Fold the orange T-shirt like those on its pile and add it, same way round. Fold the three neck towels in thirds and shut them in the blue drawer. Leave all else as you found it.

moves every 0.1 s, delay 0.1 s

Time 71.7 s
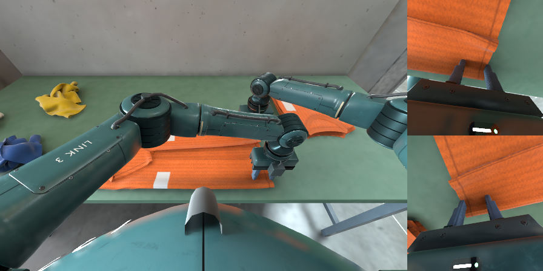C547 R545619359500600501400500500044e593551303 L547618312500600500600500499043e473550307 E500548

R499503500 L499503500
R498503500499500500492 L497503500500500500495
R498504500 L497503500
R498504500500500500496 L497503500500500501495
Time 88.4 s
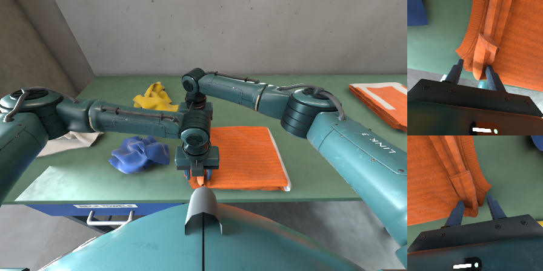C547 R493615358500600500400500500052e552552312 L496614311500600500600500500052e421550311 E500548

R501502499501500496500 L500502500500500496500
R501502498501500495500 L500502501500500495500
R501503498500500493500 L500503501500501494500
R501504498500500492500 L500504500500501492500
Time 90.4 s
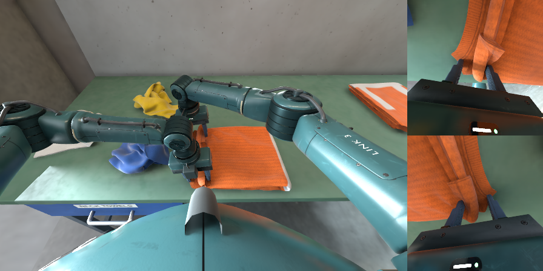C547 R494618357518598501402518500052e543552311 L496618312519598500598481499052e411555307 E500548

hold
hold
L500503500
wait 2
R501504500500500499494 L500502501500500500494
R502504500500500498500 L501502501500500499500
R503503500500500497493 L502503500500500498493
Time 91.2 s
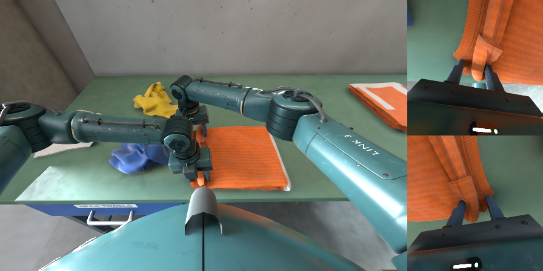C547 R494619357518598501402518500046e543552311 L497618312520598500598480499046e411555307 E500548

R504503500500500497500 L502503500500500498500
R504503500500500497495 L502502500500500498495
R504503500499500497500 L503502500500500498500
R504503500499500496495 L502503500499500498494
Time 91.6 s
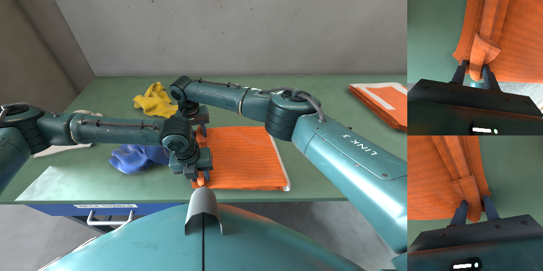C547 R496619357522598501402522500036e543552311 L498618311523597500597477499036e410556307 E500548

R504503500500500496500 L502503500499500497500
R504503499500500496494 L502503500500499496495
R504503500500500495500 L503502500500500495500
R504502500500500494495 L503502500500500495494
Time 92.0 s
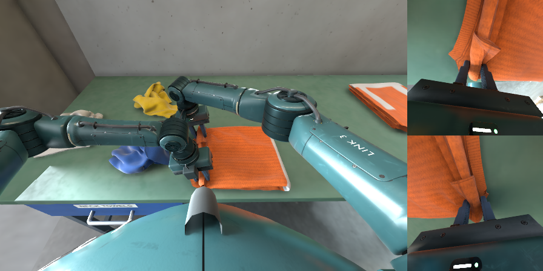C547 R497619356528596500404528500026e540552311 L499618312530595500595470499027e408557305 E500548

R504503500500500493500 L503503500500500495500
R504503500500500493494 L503503500500500493494
R504503500500500492500 L503502500499500491500
R505502500500500490492 L502502500499500490491
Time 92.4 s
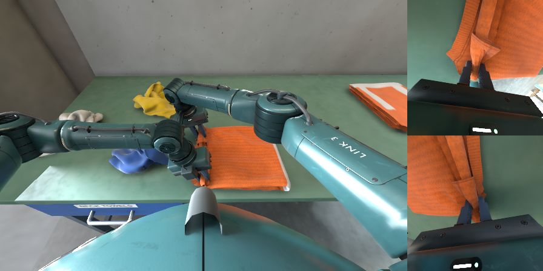C547 R498618357537593501407537501017e534552309 L500617312540592500592460500017e404559302 E500548

R504503500500500489492 L503502500500500489491
R503502499499500490494 L503503499500500490494
R503502499499500494495 L502503499500500493494
R502503500 L500503499500500497495
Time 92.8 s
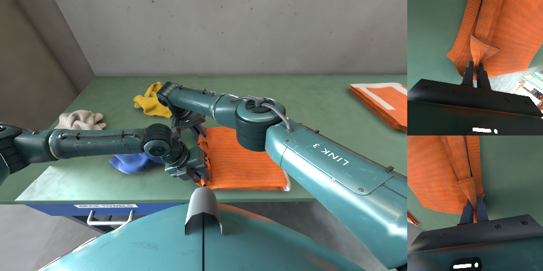C547 R499618356549587500413549500009e526553306 L501617312552586500586448499009e400562299 E500548

R501504500500500499495 L500503500499500500495
R501504500500500499495
hold
hold
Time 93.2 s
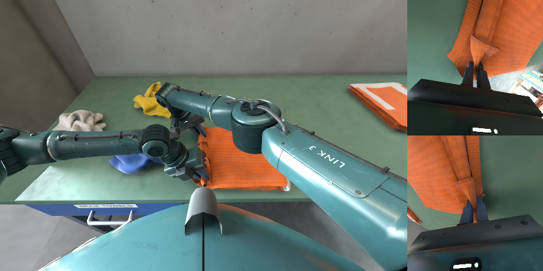C547 R499618357550587501413550500009e524553305 L501617312553585500585447500009e399562298 E500548

hold
hold
hold
L500500501500500500500
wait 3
L500500500
hold
